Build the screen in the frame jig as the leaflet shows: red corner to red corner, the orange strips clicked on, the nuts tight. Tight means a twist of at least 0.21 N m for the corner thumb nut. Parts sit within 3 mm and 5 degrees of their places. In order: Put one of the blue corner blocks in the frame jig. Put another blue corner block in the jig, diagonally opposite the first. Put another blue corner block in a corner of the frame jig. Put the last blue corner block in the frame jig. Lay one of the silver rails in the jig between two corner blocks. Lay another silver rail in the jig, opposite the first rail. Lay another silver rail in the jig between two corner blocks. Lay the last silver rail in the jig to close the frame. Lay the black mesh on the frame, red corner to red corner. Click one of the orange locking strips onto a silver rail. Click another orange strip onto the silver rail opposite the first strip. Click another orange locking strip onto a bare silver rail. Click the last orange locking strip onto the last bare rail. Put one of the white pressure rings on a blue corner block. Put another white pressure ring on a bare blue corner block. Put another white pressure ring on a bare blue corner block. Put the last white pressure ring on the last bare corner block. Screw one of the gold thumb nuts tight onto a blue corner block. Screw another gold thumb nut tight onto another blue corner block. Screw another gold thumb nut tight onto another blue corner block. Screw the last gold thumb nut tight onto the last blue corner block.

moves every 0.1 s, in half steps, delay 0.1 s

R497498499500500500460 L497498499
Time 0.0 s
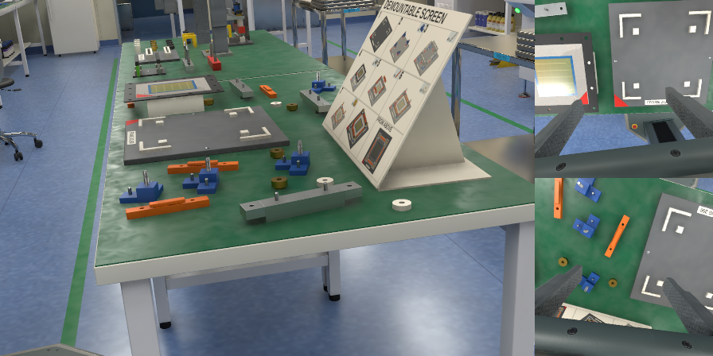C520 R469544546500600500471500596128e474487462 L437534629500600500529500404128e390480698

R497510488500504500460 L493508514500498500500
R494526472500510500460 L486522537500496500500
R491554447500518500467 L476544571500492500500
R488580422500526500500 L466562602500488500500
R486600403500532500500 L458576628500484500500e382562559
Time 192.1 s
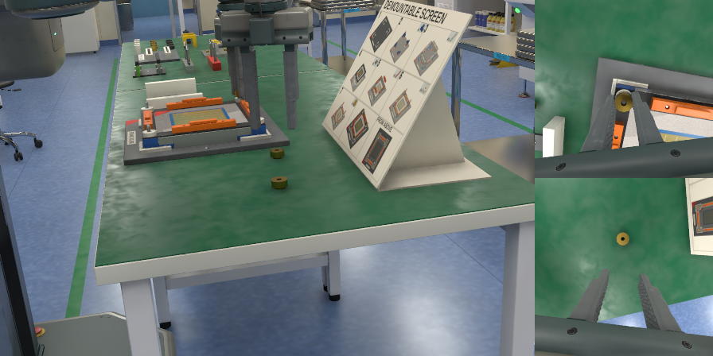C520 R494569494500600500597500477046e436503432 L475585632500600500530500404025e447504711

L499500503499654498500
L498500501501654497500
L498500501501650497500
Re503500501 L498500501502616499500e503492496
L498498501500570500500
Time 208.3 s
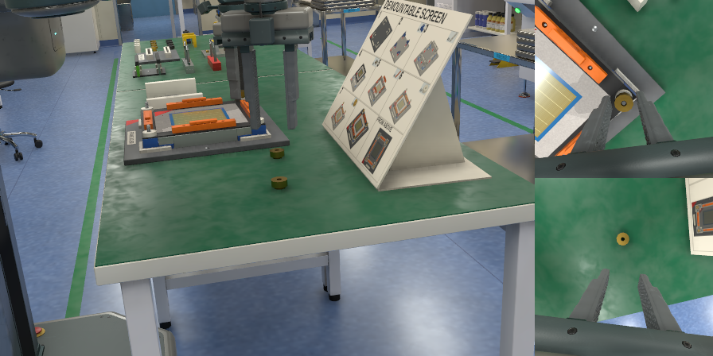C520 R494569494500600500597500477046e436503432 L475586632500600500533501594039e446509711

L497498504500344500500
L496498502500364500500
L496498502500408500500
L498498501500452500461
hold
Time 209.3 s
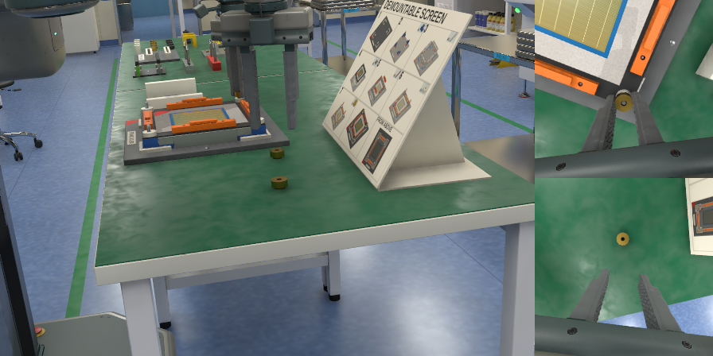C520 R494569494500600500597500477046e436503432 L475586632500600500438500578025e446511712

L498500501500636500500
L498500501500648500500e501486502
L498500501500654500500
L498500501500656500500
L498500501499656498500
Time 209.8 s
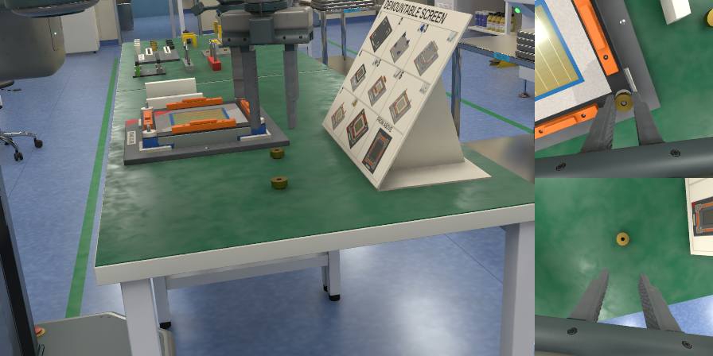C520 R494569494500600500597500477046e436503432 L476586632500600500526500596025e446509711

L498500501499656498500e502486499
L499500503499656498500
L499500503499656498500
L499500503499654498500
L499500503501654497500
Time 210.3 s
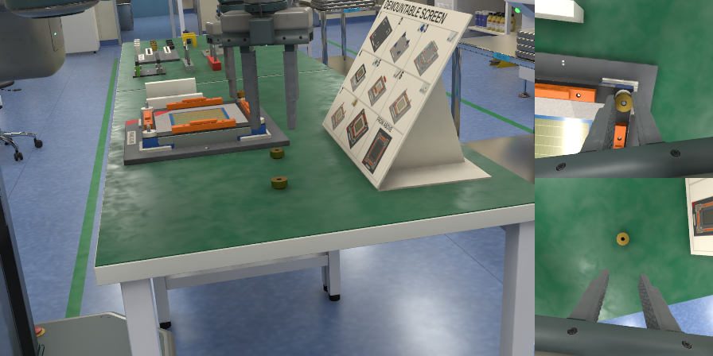C520 R494569494500600500597500477046e436503432 L475586632499600500598501522025e446506711

L499500503502654499500
L499500503502656499500e505488496
L499500503500656500500
L499500503500656500500
L499500503500656500500
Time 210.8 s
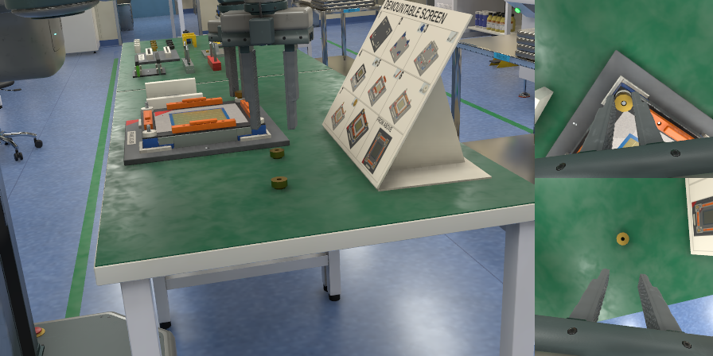C520 R494569494500600500597500477046e436503432 L475586632500600500574501433025e447505711

L499500503500656500500e503492496
L499500503500656500500
L498500501500638500500
L498500501500596500500
hold
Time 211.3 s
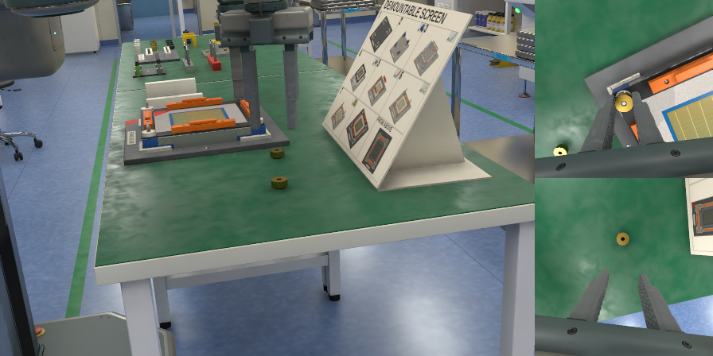C520 R494569494500600500597500477046e436503432 L476586632500600500479500402026e447503711

hold
hold
hold
L499498503500504500519
hold
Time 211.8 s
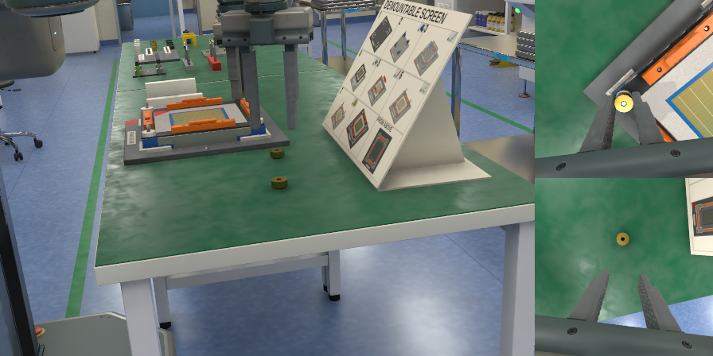C520 R494569494500600500597500477046e436503432 L475586632500600500458500409027e447503711

hold
hold
L498496501
L496476502499498498500
L495452504499494498506e496466502
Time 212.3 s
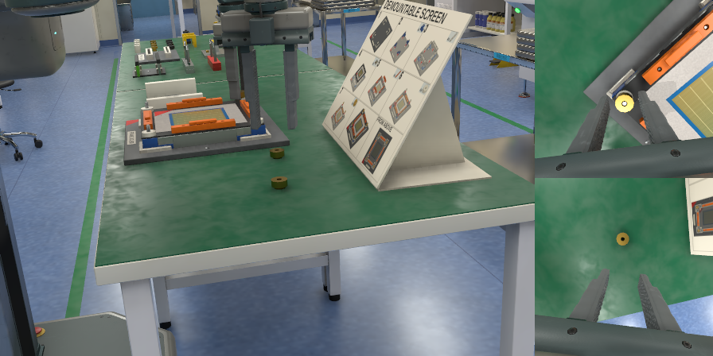C520 R494569494500600500597500477046e436503432 L476586632500600500457500410046e447503711

L481442526499468498500
L466450555500432500500
L451468585500398500500
L441484600498378501500
L435492607498368501500e401500590
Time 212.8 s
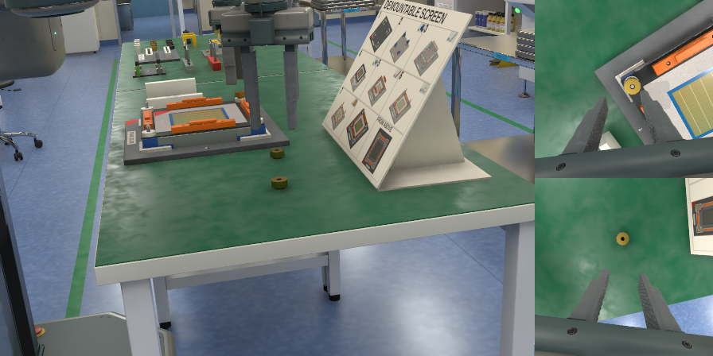C520 R494569494500600500597500477046e436503431 L472577639501600500485501401052e441498717

L434498610498364501500e393502587
L434498610501364502500e389500583
L436500609501364502500e382506579
L439508601501372502500e388512568
L444518592500384500500e396518555
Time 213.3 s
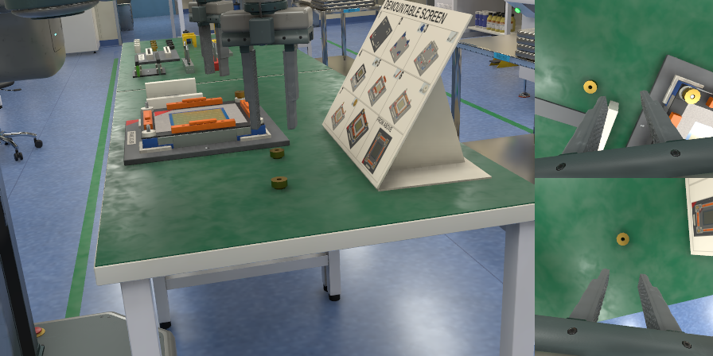C520 R494569494500600500597500477046e436504431 L459577660501600500570500429052e419498735

L458536566500416500500e427524536
R498498501 L475550540500450500500e460526519
L488544517
L496528506
hold
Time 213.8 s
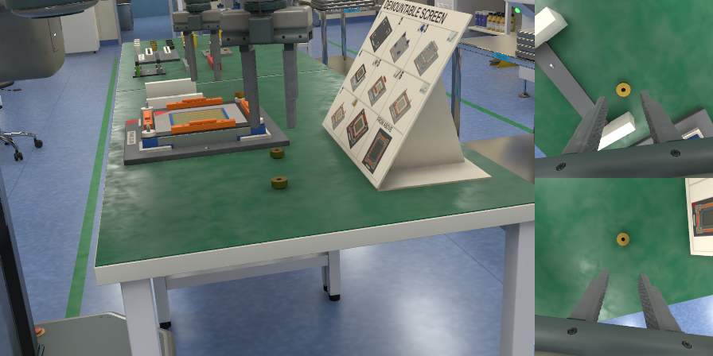C520 R494569494500600500597500477046e436503432 L452584673500600500597500477052e405503742

hold
hold
hold
L498516501
L498532501
L498550501
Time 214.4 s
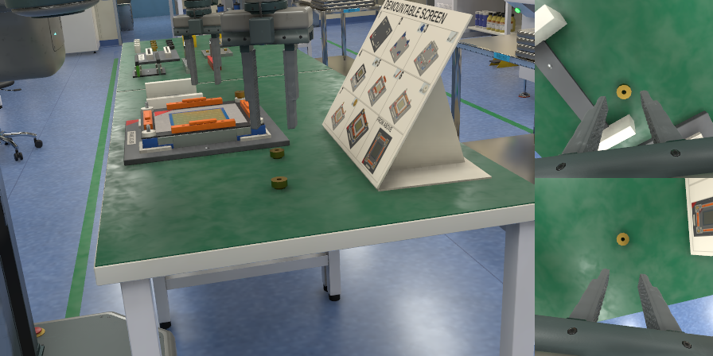C520 R494569494500600500597500477046e436503432 L452586673500600500597500477052e405504742

L498556501
L498554501
L498548501
L498530501
L498516501
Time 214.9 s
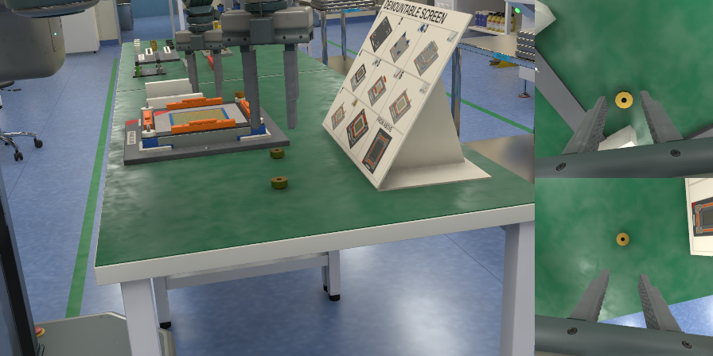C520 R494569494500600500597500477046e436503432 L452596673500600500597500477052e406509742

hold
hold
hold
L498500501500500500460
L498498501500500500460
L498498501500500500460
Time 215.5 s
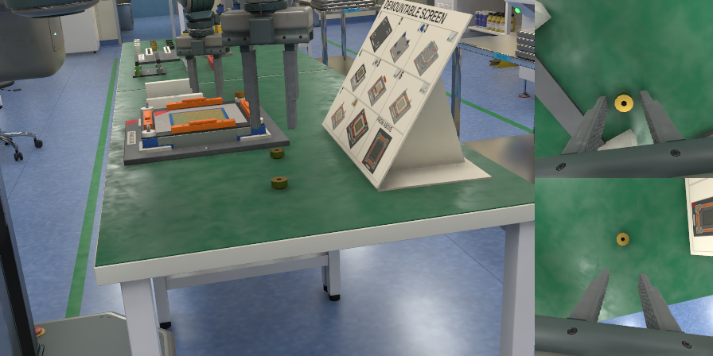C520 R494569494500600500597500477046e436503432 L452598673500600500597500477037e406510742

L497498499500500500474
hold
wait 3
L498474501
L499446498500498500500
Re504502503 L500406491500492500500e502452499
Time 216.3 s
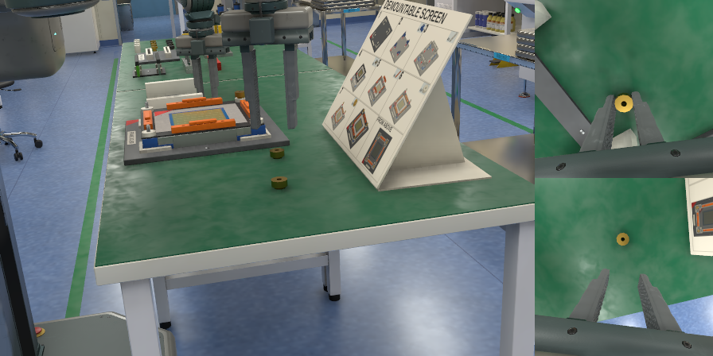C520 R494569494500600500597500477046e436503432 L452597673500600500597500477026e406509742

L499382474500484500500e516442492
L500392438500460500500e554444473
L502418400500434500500e594458450
L499454370501416502500e625472431
L495478357498406501500e634486413
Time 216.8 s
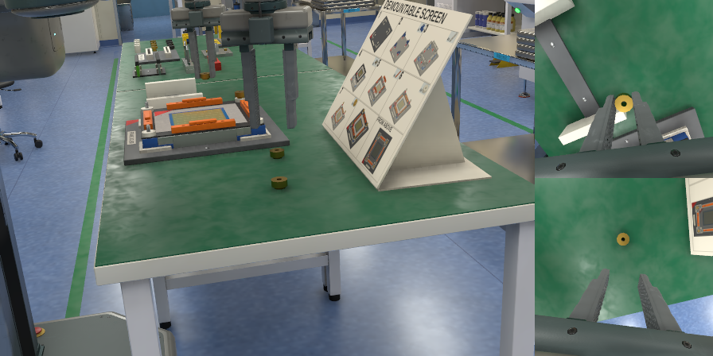C520 R494569494500600500597500477046e436503432 L453577663501600500600499501026e417499736

L484492353498406501500e633492403
L471496352497406499500
L460498353497406499500
L453498352497406499500
L451500353498404501500
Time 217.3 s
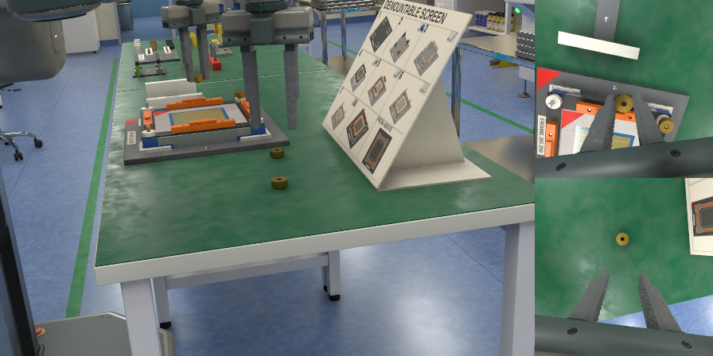C520 R494569494500600500597500477046e436504432 L449576633501600501579499561026e444498714

L449498352498404501500
L448498350498404501500
L445498349498402501500e587504318
L446498346498402501500
L445498345499400498500
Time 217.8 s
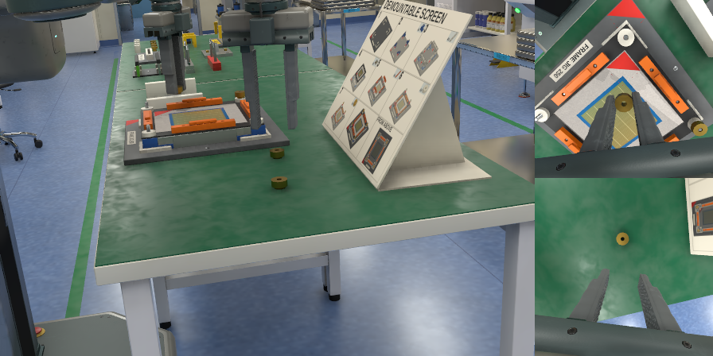C520 R494569494500600500597500477046e437503432 L439576603500600501525499597026e464499680

L446500346499400498500
L446498351499404498500
L451502366497414499500
L462512399498434501500
L474518435498456501500
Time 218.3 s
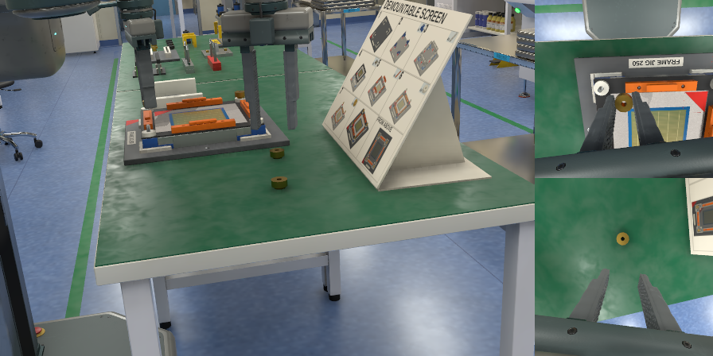C520 R494569494500600500597500477046e437503432 L430576576500600501466499594026e470500649

L487516468
L494508487497490499500e500504487
Le500498500
hold
hold
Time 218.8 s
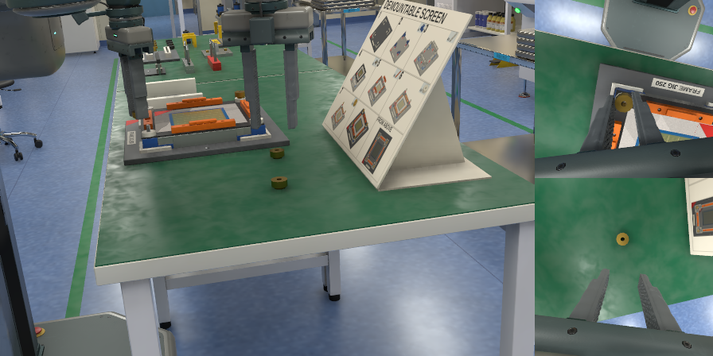C520 R494569494500600500597500477046e437503432 L427579567500600500448500586026e470503640

hold
L508498503
L515500504
L520504506
L520506504
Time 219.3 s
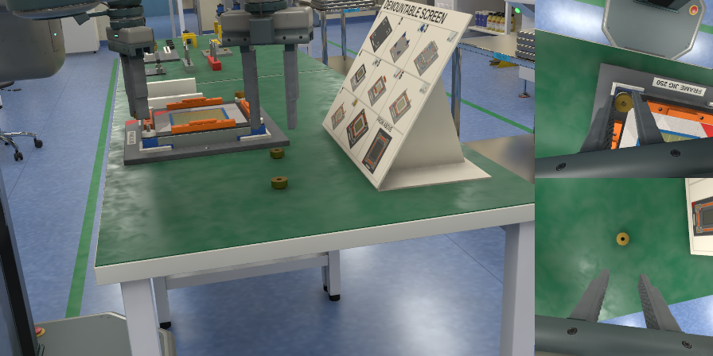C520 R494569494500600500597500477046e437503432 L429579567500600500448500586026e470503641

L512510503
L505510502
L501512502
L498512501
L498514501
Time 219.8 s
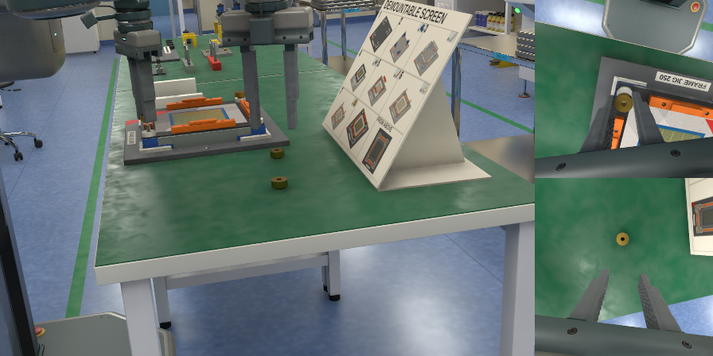C520 R494569494500600500597500477046e437503432 L431581568500600500448500586026e470505642

L496516502
L496516502
L496520502
hold
hold
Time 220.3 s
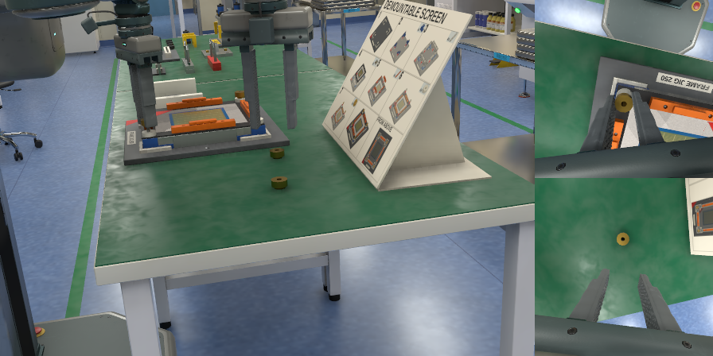C520 R494569494500600500597500477046e437503432 L431585568500600500448500586026e470507642

hold
hold
L498500501500548500500
L498500501500594500500
L498500501500632500500e501480497
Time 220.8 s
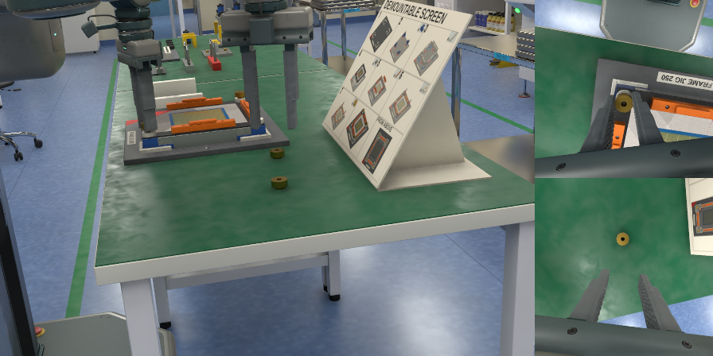C520 R494569494500600500597500477046e437503432 L431585568500600500458500591025e470507642

L498500501500646500500
L498500501500652500500
L498500501500654500500
L498500501500654500500
L498498501500654500500e500482500
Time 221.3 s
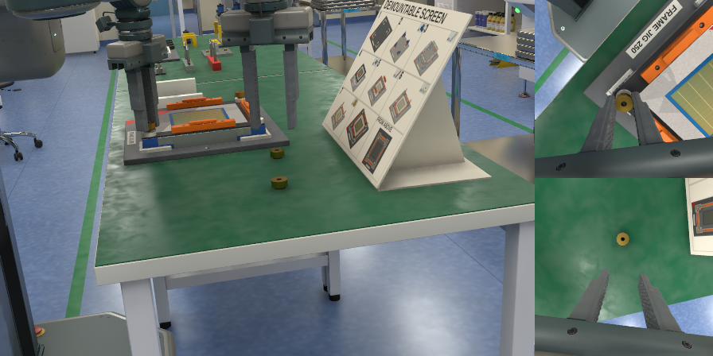C520 R494569494500600500597500477046e437504432 L431585568500600501563500577025e470503641

Re503500501 L498498501500654500500
L498498501500654500500
L498498501500654500500
L498498501500654500500
L498498501500654500500e499484498
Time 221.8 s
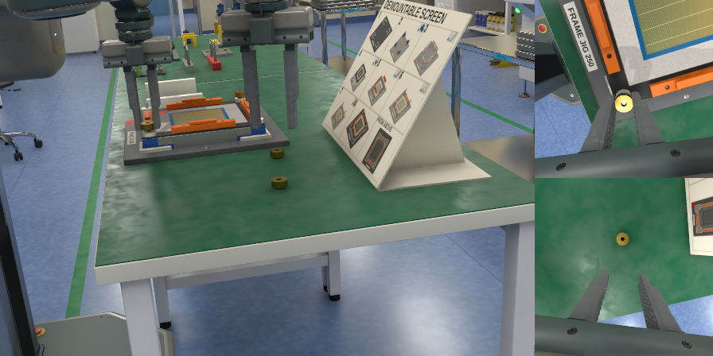C520 R494569494500600500597500477046e437503432 L431585568500600501600500493025e470499640

L498498501500654500500
L498498501500654500500
L498498501500654500500e498484496
L498498501500654500500
L498498501500654500500
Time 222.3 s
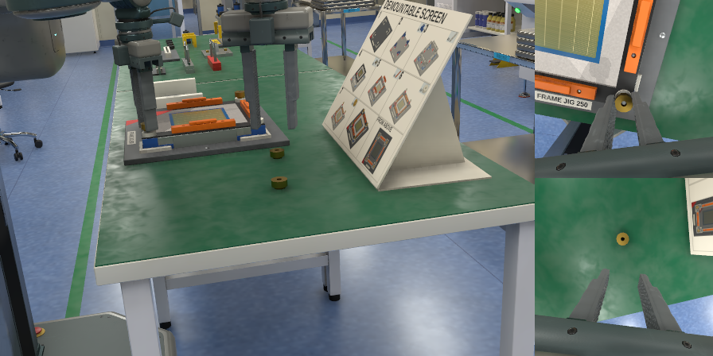C520 R494569494500600500597500477046e437503432 L431585568500600500532500405025e470496640

L498498501500652500500
L498498501500652500500e498484496
L498498501500654500500
L498498501500654500500
L498498501499654498500
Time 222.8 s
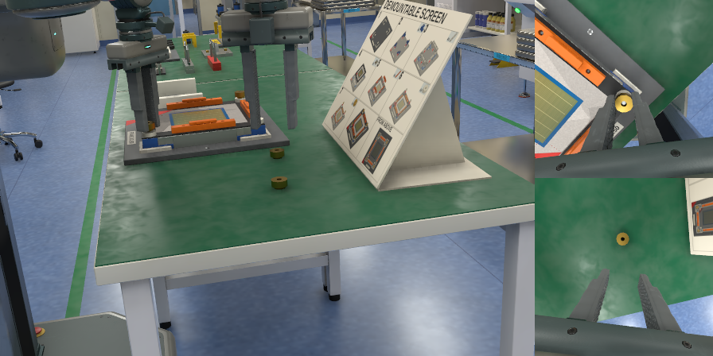C520 R494569494500600500597500477046e437503432 L431585568500600500441500419025e470493639

L498498501499654498500
L496498502500650500500
L496498502500616500500e497488495
L498498501500570500500
hold
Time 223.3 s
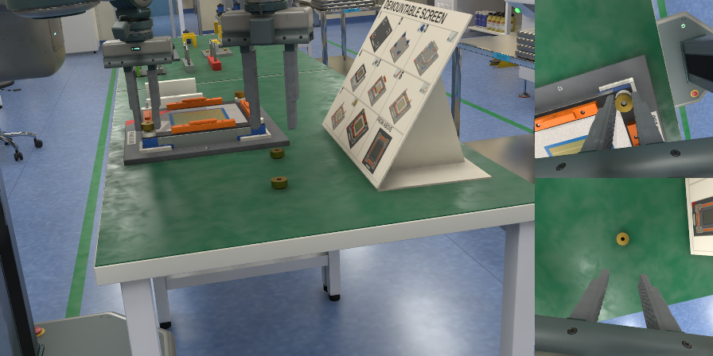C520 R494569494500600500597500477046e437503432 L431585568500600500400500506025e470491638

hold
hold
hold
L498498501500500500514
hold
